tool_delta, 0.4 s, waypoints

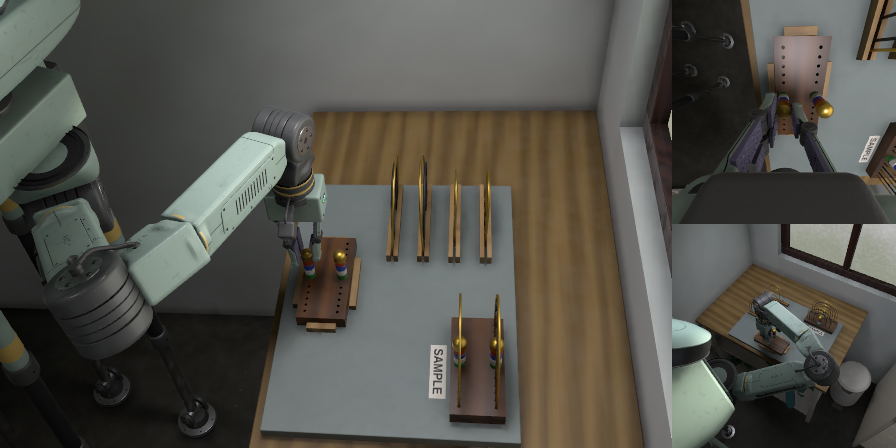R -149 1019 881, 0 100 0, 99 0 -14, 18. Base. Camera 1126, -7 74 67, 100 10 0

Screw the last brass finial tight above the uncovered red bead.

R500500500500500502493 B500500500
